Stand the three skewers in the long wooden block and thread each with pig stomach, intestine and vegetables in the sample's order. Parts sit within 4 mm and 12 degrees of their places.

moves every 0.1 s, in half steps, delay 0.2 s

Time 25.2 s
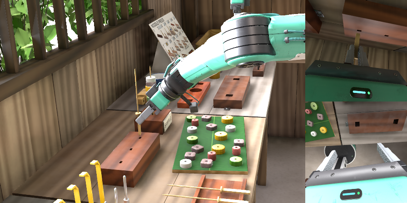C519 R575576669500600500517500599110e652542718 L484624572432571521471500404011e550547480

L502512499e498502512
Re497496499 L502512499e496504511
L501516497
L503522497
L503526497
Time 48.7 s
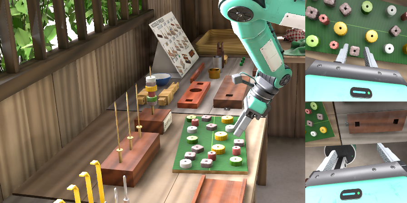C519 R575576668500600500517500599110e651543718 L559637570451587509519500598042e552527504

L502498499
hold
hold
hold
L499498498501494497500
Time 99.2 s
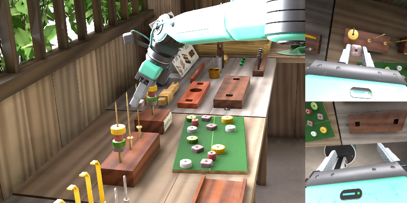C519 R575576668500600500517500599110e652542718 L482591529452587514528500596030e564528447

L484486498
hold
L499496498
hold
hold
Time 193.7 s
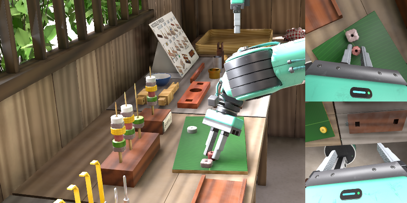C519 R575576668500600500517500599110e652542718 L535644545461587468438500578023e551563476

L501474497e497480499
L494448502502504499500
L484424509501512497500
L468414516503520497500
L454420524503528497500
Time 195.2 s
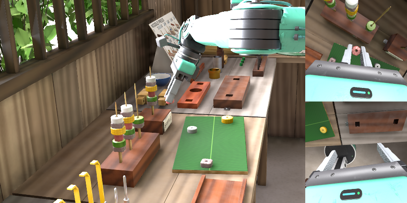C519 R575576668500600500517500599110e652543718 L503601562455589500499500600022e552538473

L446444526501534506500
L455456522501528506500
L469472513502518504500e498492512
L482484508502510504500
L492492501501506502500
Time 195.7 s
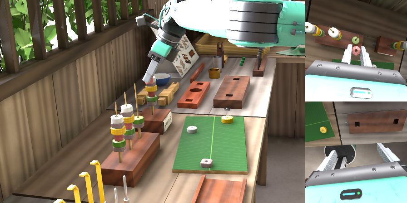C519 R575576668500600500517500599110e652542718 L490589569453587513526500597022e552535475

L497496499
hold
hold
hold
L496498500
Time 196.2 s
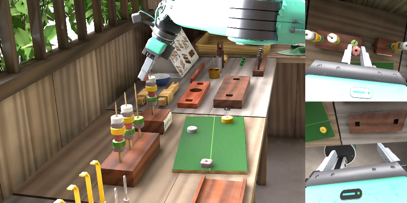C519 R575576668500600500517500599110e652542718 L489588570452587514529500596022e552535476

L487498501
L476498506
L471500508501500502500
L473504507
L479508502
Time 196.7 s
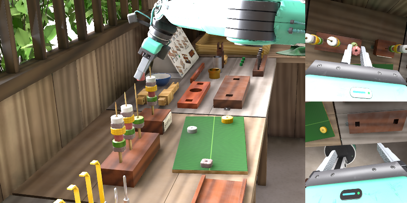C519 R575576668500600500517500599110e652542718 L484588571452587514529500596022e551536479

L491512499
L499518498
L501524497
L503532497
L506548498
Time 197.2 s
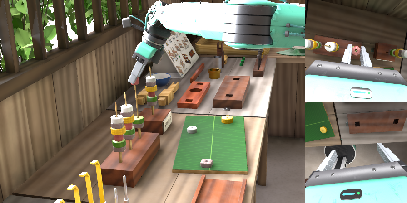C519 R575576668500600500517500599110e652542718 L481592572452586515529500596022e550538480

L506564498e496530506
L505576496e495536509
L505578496e497536508
L505570496e497538508
L503554497500500500500
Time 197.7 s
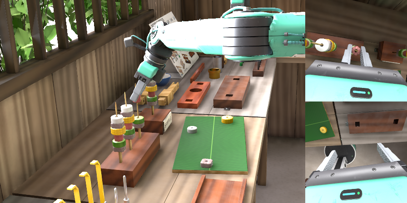C519 R575576668500600500517500599110e652542718 L482609572452586514529500596022e550546481

L502532499
L504518498
L501504497
hold
hold
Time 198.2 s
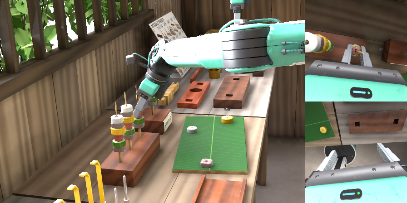C519 R575576668500600500517500599110e652542718 L482618572452587514529500596022e549551482

hold
L501498497500500500529
hold
hold
L504498498
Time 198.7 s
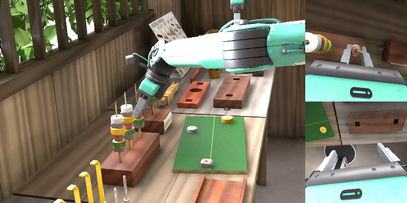C519 R575576668500600500517500599110e652542718 L482618572452587514529500596048e549551482

L513496494
L528494490
L552492489
L581494491
Re495500498 L595500509e503492488
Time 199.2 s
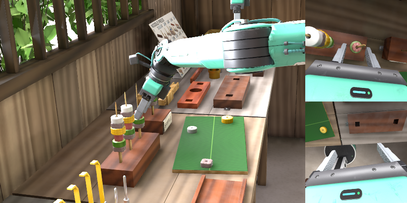C519 R575576668500600500517500599110e652542718 L487617570452586514529500596051e550550478

L596510537
L593516558
L590520568
L586522568
L585520566
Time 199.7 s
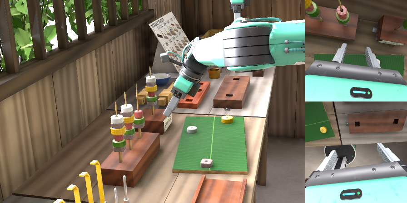C519 R575576669500600500517500599110e652542718 L511620581452586515529500596051e549550483

L588520567
L588520567
L588520569
L586520568e508516588
L586522568
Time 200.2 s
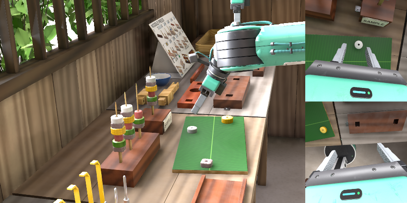C519 R575576668500600500517500599110e652542718 L534626599452586515529500596051e549555501

L585524566
L578528560500500500500
L561530546
L541526530
L524518516
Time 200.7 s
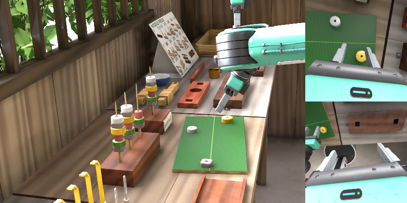C519 R575576668500600500517500599110e652541718 L554633616452586514528500596051e552561522

L511508504
L504504498
hold
hold
hold
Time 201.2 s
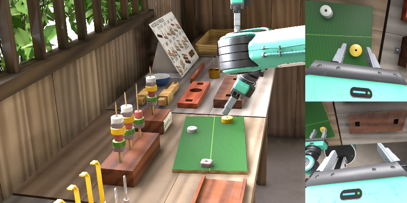C519 R575576668500600500517500599110e652541718 L557636618452586514528500596051e554564525

L502510499
L502522499
L502530499
L501530502
L503526501
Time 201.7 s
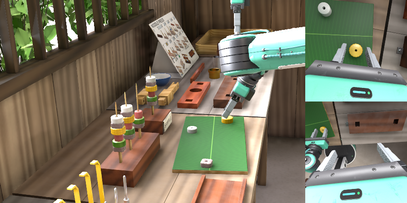C519 R575576668500600500517500599110e652541718 L557640618452587514528500596051e554566526

L502516499
hold
hold
hold
L502498499500500500497
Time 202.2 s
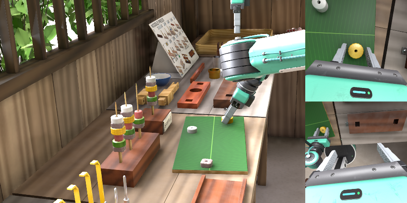C519 R575576668500600500517500599110e652541718 L557644619452587514528500596051e555569527

L502498499500500500496
hold
L501498497500498500497
hold
L501498497500500500497
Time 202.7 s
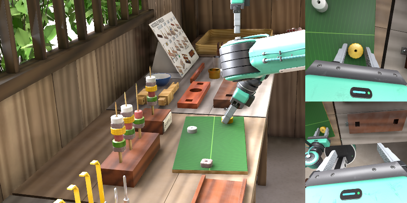C519 R575576668500600500517500599110e652541718 L557644619452587514528500596044e555569527

hold
L501498497500500500497
hold
L502498499500500500497
hold
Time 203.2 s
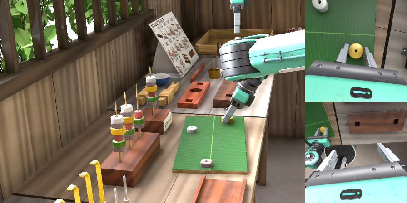C519 R575576668500600500517500599110e652541718 L557644619452587514528500596039e555569527

hold
L501488497
L501472497
L494450492
L484430483
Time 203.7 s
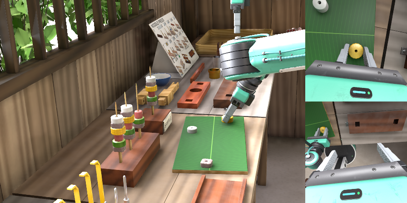C519 R575576668500600500517500599110e652541718 L557642619452587514528500596038e555567527

L465424469
L444430452
L430440443
L423444437
L423444437
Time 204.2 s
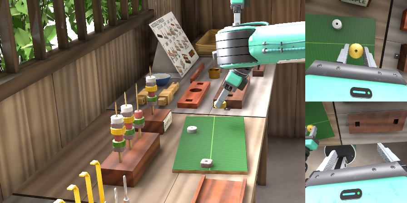C519 R575576668500600500517500599110e652541718 L546625610452587514528500596038e550556514

Re497498499 L423444437e493460427
L424446439e496464430
Re496506500 L423446437e499466431
L425446437
L423446437
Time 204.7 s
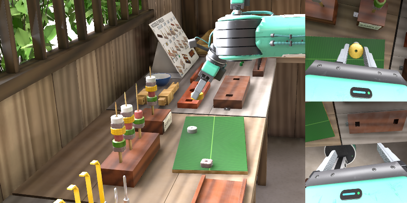C519 R575576668500600500517500599110e652541718 L527612596452587514528500596038e548548498

L423444437
L425448437
L423446437
L424446439
L430450448
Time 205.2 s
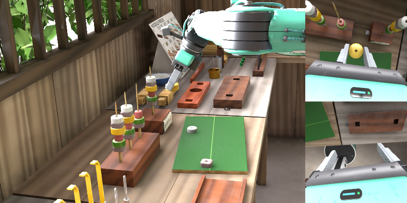C519 R575576668500600500517500599110e652542718 L505597578452587514528501596038e550540479

L438458462501500502500
L453468477
L474482490e500494504
L488490497e499492509
hold
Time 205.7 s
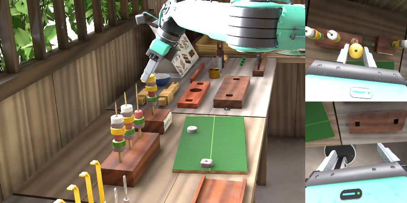C519 R575576668500600500517500599110e652542718 L490588569452587514528500596038e551537474

hold
hold
hold
hold
hold
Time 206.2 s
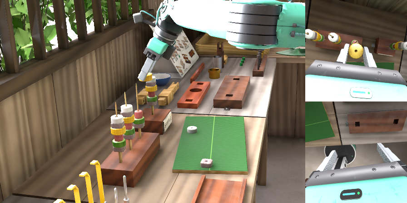C519 R575576668500600500517500599110e652542718 L489588569452586514528501596038e552536475

hold
L503500497502500499500
hold
hold
hold
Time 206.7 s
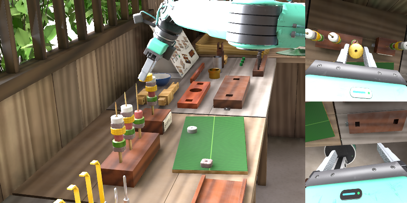C519 R575576668500600500517500599110e652542718 L490588569452587514528500596038e552537474

L494496502
L486496504
L476498506
L471500508
L473504509
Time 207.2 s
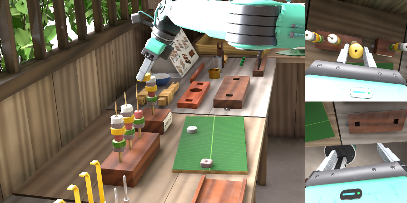C519 R575576668500600500517500599110e652542718 L487588570452587514528500596038e551537477

L481508506
L491512499
L499516498
L501522497
L501526497
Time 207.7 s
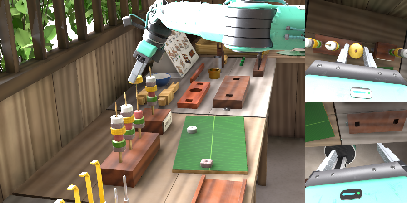C519 R575576668500600500517500599110e652542718 L482591572452587514528500596038e550539480

L502538499
L504550498
L503560497
L501562497e497530508
L501554497e498524510
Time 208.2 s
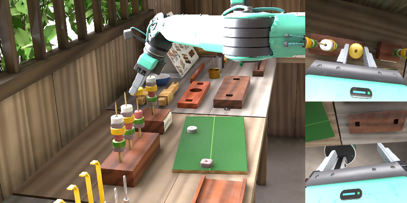C519 R575576668500600500517500599110e652542718 L482602572452587514528500596038e550546480

L502542499
L503526497
L501510497
hold
hold
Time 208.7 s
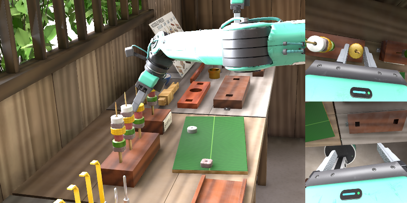C519 R575576668500600500517500599110e652542718 L482613572452587514528500596038e549550481

hold
L501498497500500500512
hold
hold
hold
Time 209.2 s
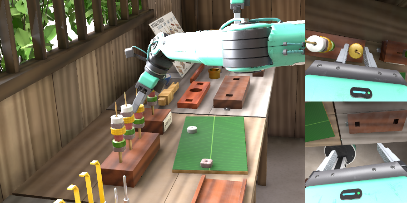C519 R575576668500600500517500599110e652542718 L482613572452587514528500596050e549550481

L511498495
L525496492
L547494482
L572494471
L587506458500502500500
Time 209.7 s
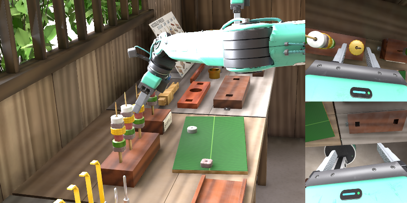C519 R575576668500600500517500599110e652542718 L487612570452587514528500596050e550549478

L586522448500504500500e517502434
L581536439499504498500
L577544436499504498500
L573548438500506500500
L573548436500506500500
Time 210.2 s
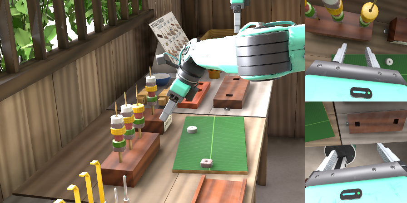C519 R575576668500600500517500599110e652542718 L508619557452586515531500595050e555551460

L573548436499506498500
L572550439499504498500
L562546447500504500500
L548540460500504500500
L532530473
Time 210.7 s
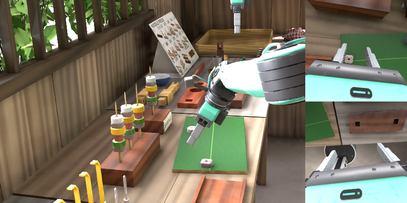C519 R575576668500600500517500599110e652542718 L526631542453586518535500594050e564557444

L520520485
L509510492
hold
hold
hold
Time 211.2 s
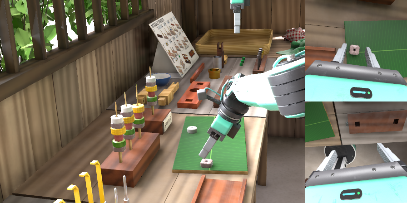C519 R575576668500600500517500599110e652542718 L530637538453587518536500593050e566560440

hold
hold
L500498500
hold
hold
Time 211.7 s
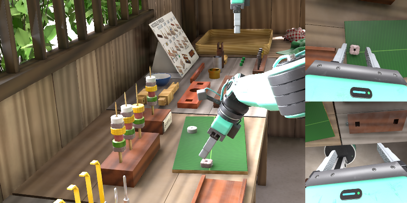C519 R575576668500600500517500599110e652542718 L530636538453587518536500593050e566560440

hold
L502510499500502500497
L502522499
L501532497500500500497
L499532498
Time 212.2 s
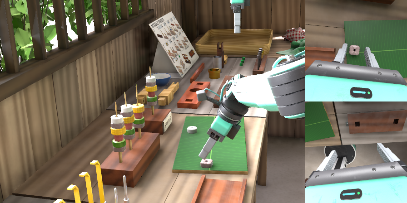C519 R575576668500600500517500599110e652542718 L530639538454587518537500593047e566561440

L501526497e497508503
L501516497
hold
hold
L502498499502502499497
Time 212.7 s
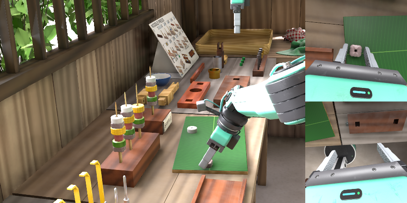C519 R575576668500600500517500599110e652542718 L530645538453587518537500593044e566564441

L502498499502502499497
L502498499500500500500
L502498499
hold
hold
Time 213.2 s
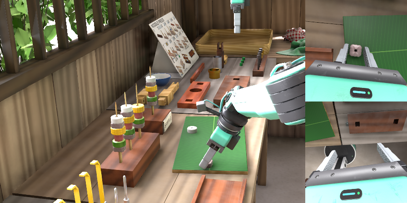C519 R575576668500600500517500599110e652542718 L530645538454587519537500593041e566564441

L501498497500500500497
L501498497500500500496
L502498499501500502497
hold
L502500499500500500497
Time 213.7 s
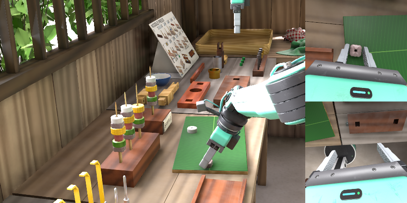C519 R575576668500600500517500599110e652542718 L530645538454587519537500593035e566564441

hold
L502498499500500500497
L502498499
hold
hold
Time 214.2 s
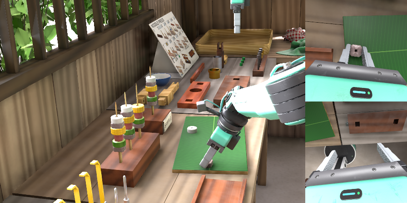C519 R575576668500600500517500599110e652542718 L530645538454587519537500593030e566564441

L502490499
L502474499
L494450502
L487426510
L473414523500498500500
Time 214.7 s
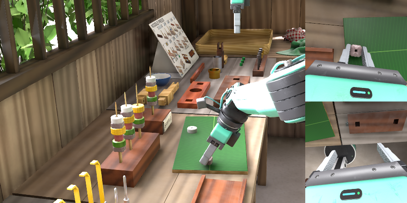C519 R575576668500600500517500599110e652542718 L529640538453587519537500593030e566561441

L457414536500496500500
L446422547500496500500
L439424550500496500500
L441426549500496500500
L441426549501496502500
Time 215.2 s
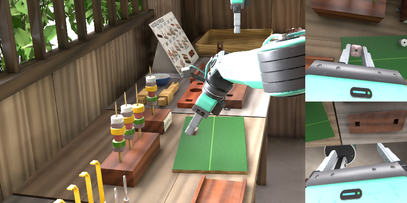C519 R575576668500600500517500599110e652542718 L518619548453587517535500594030e560550449

L441424549501496502500e475460563
L439426550500496500500
L439426550500496500500
L438428548501496502500
L444436542501496502500
